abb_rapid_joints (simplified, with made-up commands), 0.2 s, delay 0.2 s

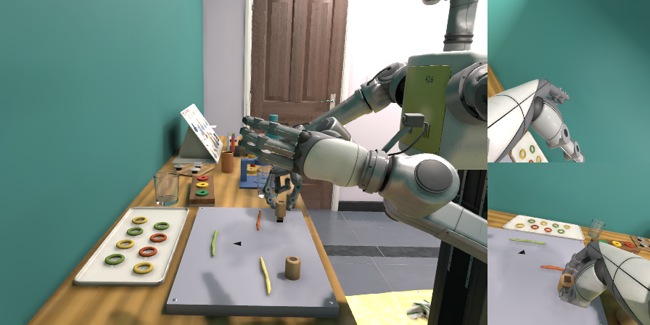R joints 51 26 -79 130 11 -106 126, 490 40 69, 13 34 -93, 94 -35 1, 23, tips 15 29 134, 25 68 135, 7 68 135, -12 47 60. L joints -9 46 5 131 8 -13 130, 547 367 325, 59 -79 17, -78 -62 -13, 104, tips 9 10 133, 25 -112 135, 7 -113 135, -11 -113 131. Torso joints 739. Camera 618 952 417, -3 -97 -25, -100 2 2
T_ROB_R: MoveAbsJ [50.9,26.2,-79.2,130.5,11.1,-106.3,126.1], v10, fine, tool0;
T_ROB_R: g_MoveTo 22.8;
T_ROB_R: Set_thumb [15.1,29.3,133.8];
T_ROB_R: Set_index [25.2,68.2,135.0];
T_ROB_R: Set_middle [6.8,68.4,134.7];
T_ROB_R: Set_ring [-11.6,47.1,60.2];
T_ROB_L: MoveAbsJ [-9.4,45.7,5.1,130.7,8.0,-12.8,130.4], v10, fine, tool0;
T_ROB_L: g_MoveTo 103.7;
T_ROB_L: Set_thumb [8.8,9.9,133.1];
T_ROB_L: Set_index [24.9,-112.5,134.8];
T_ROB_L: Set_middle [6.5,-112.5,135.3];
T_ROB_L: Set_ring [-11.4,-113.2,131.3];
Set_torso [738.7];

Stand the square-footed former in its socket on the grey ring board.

T_ROB_R: MoveAbsJ [51.0,26.3,-80.3,129.7,10.6,-105.2,126.9], v30, fine, tool0;
T_ROB_R: g_MoveTo 7.5;
T_ROB_R: Set_thumb [13.1,42.9,130.1];
T_ROB_R: Set_index [24.5,60.1,133.2];
T_ROB_R: Set_middle [6.6,63.4,133.5];
T_ROB_L: MoveAbsJ [-9.4,45.7,5.1,130.7,8.1,-12.9,130.4], v10, fine, tool0;
